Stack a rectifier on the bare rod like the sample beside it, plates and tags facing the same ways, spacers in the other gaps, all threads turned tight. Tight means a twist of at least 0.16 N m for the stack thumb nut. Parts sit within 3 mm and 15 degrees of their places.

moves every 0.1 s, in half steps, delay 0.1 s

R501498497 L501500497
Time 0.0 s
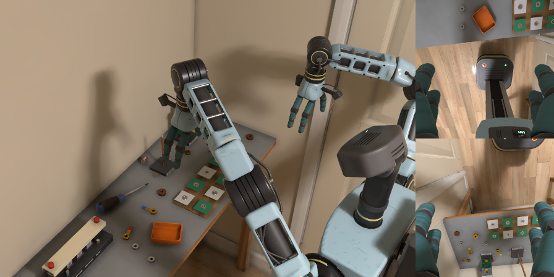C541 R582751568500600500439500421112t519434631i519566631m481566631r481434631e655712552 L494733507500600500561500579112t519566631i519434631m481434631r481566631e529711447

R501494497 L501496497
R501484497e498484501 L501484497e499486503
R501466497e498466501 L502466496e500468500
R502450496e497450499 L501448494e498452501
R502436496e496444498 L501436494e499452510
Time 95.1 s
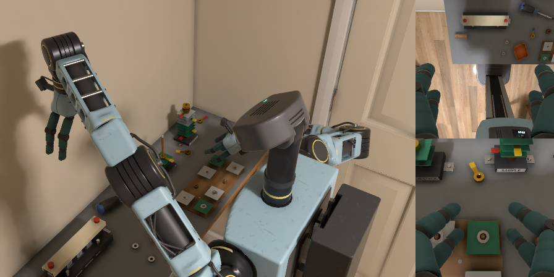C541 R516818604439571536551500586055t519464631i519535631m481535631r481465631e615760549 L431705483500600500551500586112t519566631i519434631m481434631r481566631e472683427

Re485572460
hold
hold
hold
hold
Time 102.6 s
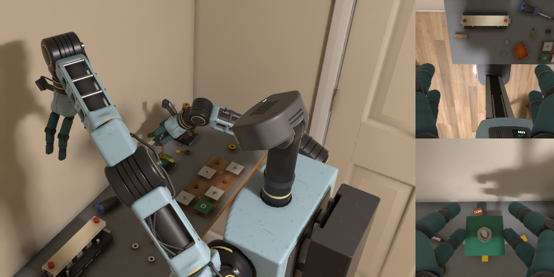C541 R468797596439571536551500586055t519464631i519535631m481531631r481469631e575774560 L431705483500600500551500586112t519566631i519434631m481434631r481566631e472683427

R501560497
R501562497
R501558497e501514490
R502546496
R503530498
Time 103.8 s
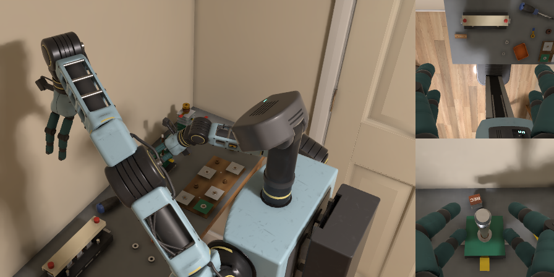C541 R468814596439571536551500586055t519464631i519535631m481531631r481469631e576779556 L431705483500600500551500586112t519566631i519434631m481434631r481566631e472683427

Rt500498500i500502500m500502500r500498500
R502496496t500496500i500504500m500504500r500496500
R509480492t500497500i500503500r500497500
R522462486502500499500m500505500r500495500
R556444472503502501500m500505500
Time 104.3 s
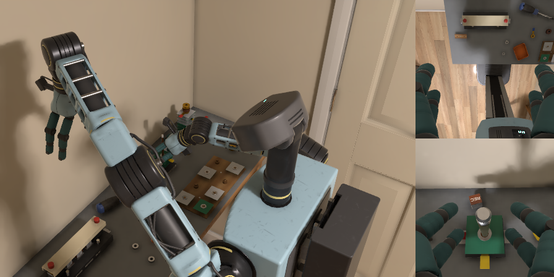C541 R469813596439571536551500586060t519461631i519538631m481535631r481465631e576779556 L431705483500600500551500586112t519566631i519434631m481434631r481566631e472683427

R591440468501506502500
R614464505503518505500m500502500
R620494554506530508500e598452492
R619520599509540511500e579470481
R616530615511544512500e560492472
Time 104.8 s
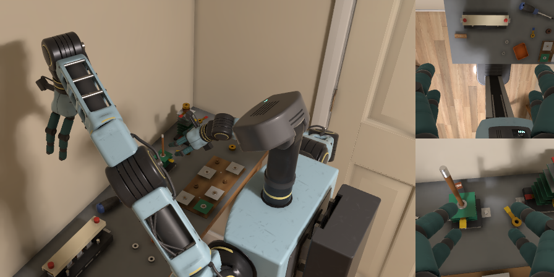C541 R489806598441568545561500579060t519461631i519538631m481538631r481462631e594770557 L431705482500600500551500586112t519566631i519434631m481434631r481566631e472683427

R614534621512546511500e543516464
R616534622514546510500e527530461
R618534623516548509500e513538462
R617534621516548509500e499542467
R614536616516546506500e487544473
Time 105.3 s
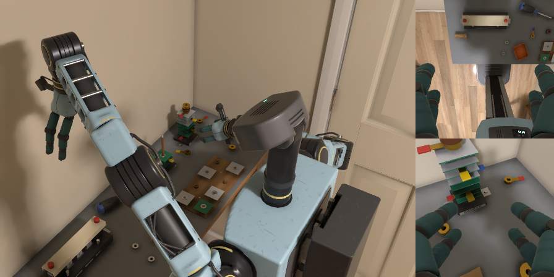C541 R514813625455558567583500555061t519461631i519538631m481538631r481462631e604772550 L431705483500600500551500586112t519566631i519434631m481434631r481566631e472683427

R604532609515544504500e476542478
R585526588512536504500e471536486
R562520560509526503500e474528491
R536512532506516501500
R518504512
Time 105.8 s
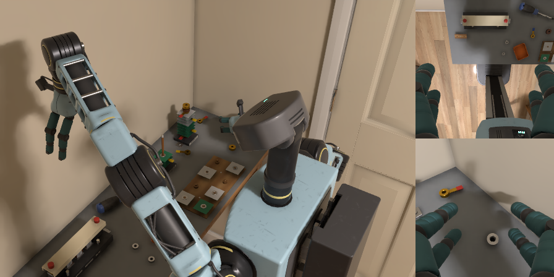C541 R533819646472551582595500532061t519461631i519538631m481538631r481462631e601779546 L431705483500600500551500586112t519566631i519434631m481434631r481566631e472683427

hold
hold
hold
R504514499t500506500i500494500m500494500r500506500
R506530501t500512500i500488500m500488500r500512500
R506540501t500512500i500488500m500488500r500512500
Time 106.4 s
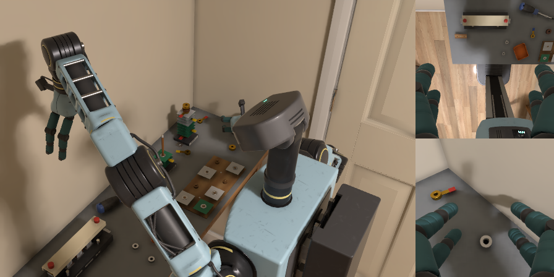C541 R534820647474550583595500530058t519463631i519537631m481538631r481462631e600780545 L431705483500600500551500586112t519566631i519434631m481434631r481566631e472683427

R503540498t500511500i500488500m500488500r500512500
R502526496t500505499i500493499m500493499r500507499
R501512497t500504500i500496500m500495500r500505500
Rt500506499i500492498m500492498r500508498
Rt500511497i500483495m500483495r500518495
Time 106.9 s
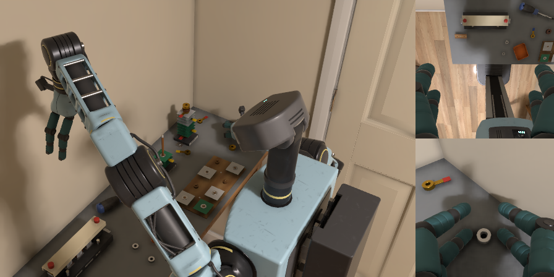C541 R534827647474550583595500530030t519477631i519523631m481523631r481476631e597783544 L431705483500600500551500586112t519566631i519434631m481434631r481566631e472683427

Rt500500501i500500501m500499500r500501500
Rt500502501i500499501m500498501r500502501
Rt500502501i500500502m500504501r500497501
Rt500505500m500503501r500497501
Rt500505500i500496501
